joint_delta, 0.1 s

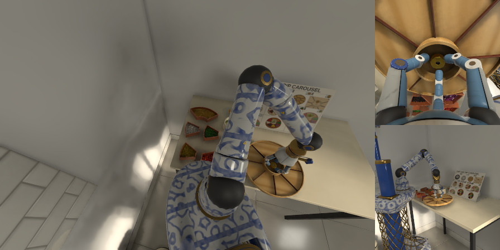R joints 29 56 -65 123 69 53 107, 123 -372 63, -1 1 -100, -44 90 1, 37, tips 0 -28 147, 21 12 145, -21 17 147. Torso joints 581. Base. Camera 9 131 774, 55 -16 -82, -27 -96 0

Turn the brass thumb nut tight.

R503501502500502500498504t500500499i505504502m498496499 B500500500
